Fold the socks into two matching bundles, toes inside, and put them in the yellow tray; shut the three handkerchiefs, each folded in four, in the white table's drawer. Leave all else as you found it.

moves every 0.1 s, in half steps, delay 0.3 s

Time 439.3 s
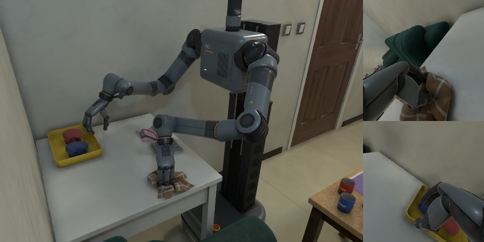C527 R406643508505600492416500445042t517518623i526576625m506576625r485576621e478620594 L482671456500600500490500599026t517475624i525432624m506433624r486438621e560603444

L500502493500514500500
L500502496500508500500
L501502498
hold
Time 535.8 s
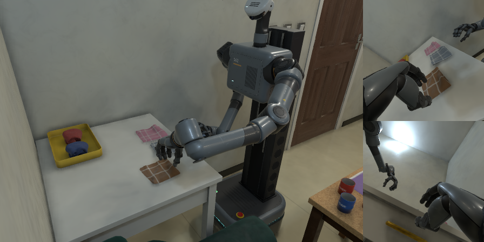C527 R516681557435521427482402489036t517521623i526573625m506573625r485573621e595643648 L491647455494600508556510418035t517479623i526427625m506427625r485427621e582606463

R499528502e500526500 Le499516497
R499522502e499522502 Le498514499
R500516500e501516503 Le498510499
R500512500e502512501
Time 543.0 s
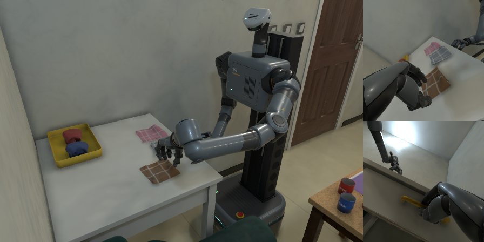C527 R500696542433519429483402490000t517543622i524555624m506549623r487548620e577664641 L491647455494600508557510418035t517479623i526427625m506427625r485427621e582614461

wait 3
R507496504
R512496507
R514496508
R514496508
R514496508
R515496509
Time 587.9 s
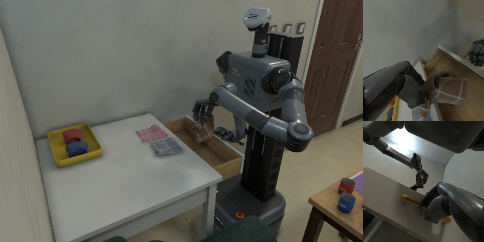C527 R550696572433519429483402490000t517544621i524554624m506547623r487548620e584646669 L524646539469595493551510414000t517470623i523454623m506453624r487453621e605621456

L480520528
L481522526502500504500
L483522524504500505500
Rt504526486 L485524521505500503500
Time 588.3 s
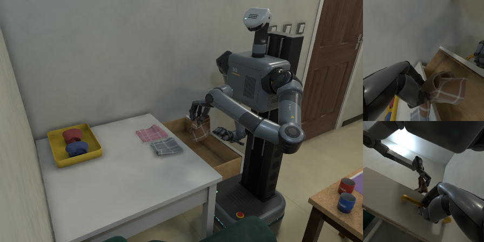C527 R550696572433519429483402490000t517545621i524555624m506547623r487548620e584646669 L520650545468595496550513414000t517470623i523454623m506453624r487453621e599625459

L485528521505500503500
L487532518
L489532517504500505500
L492534514506500506500
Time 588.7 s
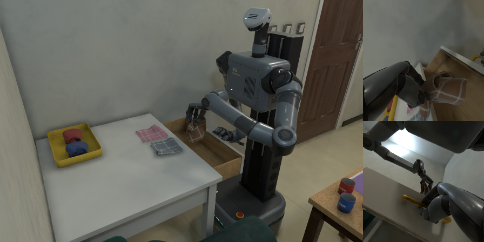C527 R550696572433519429483402490000t517545621i524555624m506547623r487548620e584646669 L515655550466594498550517415000t517470623i523454623m506453624r487453621e596629463

L494536510509500505500
L494536506509500505500
L495538504509500505500e518514504
L498540503509500505500
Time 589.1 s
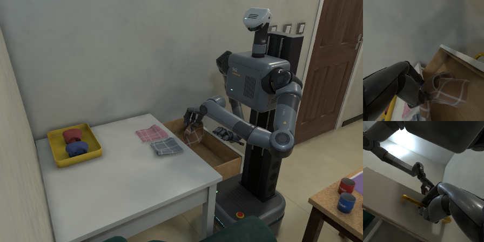C527 R550696572433519429483402490000t517545621i524555624m506547623r487548620e584646669 L513662554463593502549521416000t517470623i523454623m506453624r487453621e596634466

L501538498507500504500
L506536490505500503500
L509532482504498500500
L512530477504498500500
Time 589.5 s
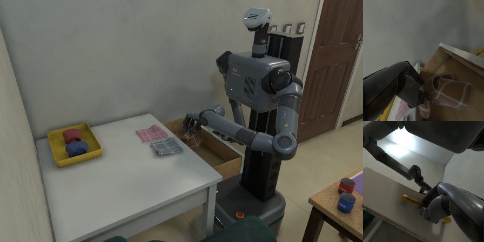C527 R550696572433519428483402490000t517545621i524555624m506547623r487548620e584646669 L512672555460591508548529417000t517470623i523454623m506453624r487453621e602639467

L514528473e527488486
L515526472501498498500e523484486
L514524473
L514524473498500496500
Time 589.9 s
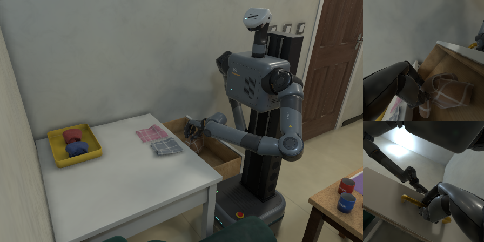C527 R550696572433519428483402490000t517545621i524555624m506547623r487548620e584646669 L514679550459591511549532419000t517470623i523454623m506453624r487453621e608638466

L515522472496500495500
L513522471498498496500
L513522471498498496500
L514520469496500495500
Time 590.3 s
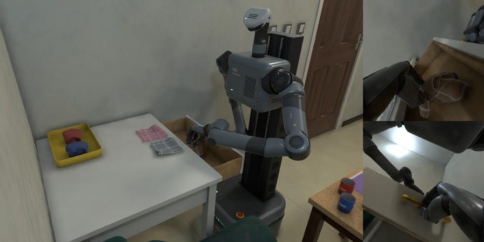C527 R550696572433519428483402490000t517545621i524555624m506547623r487548620e584646669 L517684545461592510550530419000t517470623i523454623m506453624r487453621e611636464

L516516470496500495500
L513512475
L509508482498500499500
L505506491498500499500
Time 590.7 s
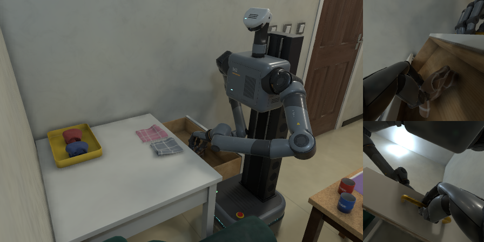C527 R550696572433519428483402490000t517545621i524554624m506547623r487548620e584646669 L520689537464593507552526418000t517470623i523454623m506453624r487453621e616633462

hold
hold
L500498500
hold
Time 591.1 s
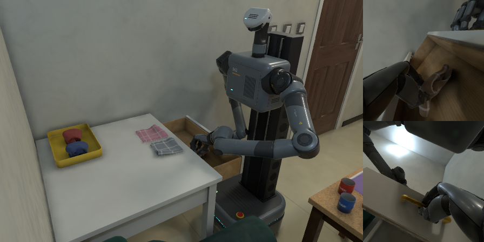C527 R550696572433519428483402490000t517545621i524555624m506547623r487548620e584646669 L522690535465593506552525418000t517470623i523454623m506453624r487453621e618632461

L502500497498500499500
L504504493
L505506491498498499500
L505506491497498498500
L505504491e499490494
L505504491498500499500
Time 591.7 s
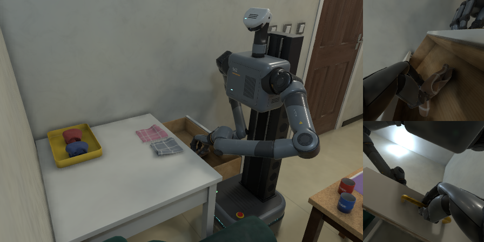C527 R550696572433519428483402490000t517545621i524555624m506547623r487548620e584646669 L522691534466594505552524418000t517470623i523454623m506453624r487453621e618632461

L505504491498500499500
L505504491498500499500
L505506491497500498500
L504506490
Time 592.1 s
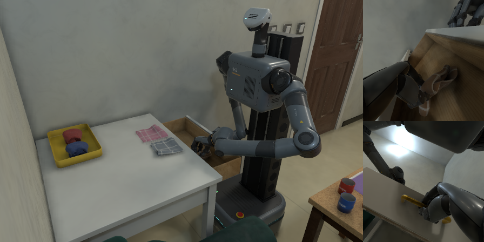C527 R550696572433519428483402490000t517545621i524555624m506547623r487548620e584646669 L523692532467594503553522418000t517470623i523454623m506453624r487453621e618630460

L504504490498500499500
L505504491499498497500
L505506491498498496500
L505506491
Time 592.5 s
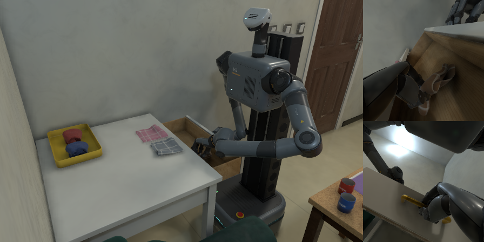C527 R550696572433519428483402490000t517545621i524554624m506547623r487548620e584646669 L524693530468595502553520418000t517470623i523454623m506453624r487453621e619629460

L504504493498500499500
L504506493498500499500
L505506491497500498500
L505506491
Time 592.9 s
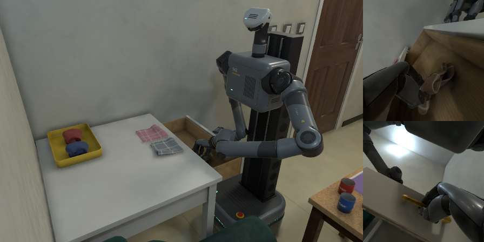C527 R550696572433519428483402490000t517545621i524555624m506547623r487548620e584646669 L525694528470595500554518418000t517470623i523454623m506453624r487453621e620629459

L504504490498500499500
L504506490498500499500
L505506491497500498500
L504506493
